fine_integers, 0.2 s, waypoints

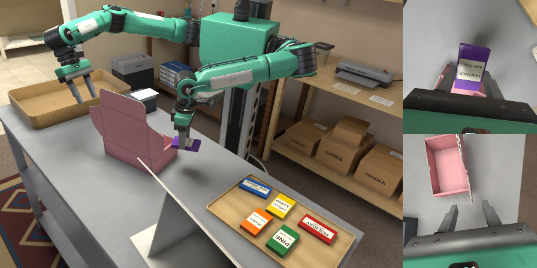R 764 -255 1039, 2 44 -90, 100 -3 0, 50. L 681 96 944, 0 0 -100, 95 31 0, 54. Base. Camera 1412 532 1528, -75 -38 -55, -49 87 6
76445,-25508,103879,-20063,-19416,-4674,5004,68131,9643,94395,-18495,-25383,-39,5385,0,0,0

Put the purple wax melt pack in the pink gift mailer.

76455,-25541,103830,-20062,-19413,-4674,5004,67836,3718,94613,-21455,-22944,-55,5131,6,3,-2
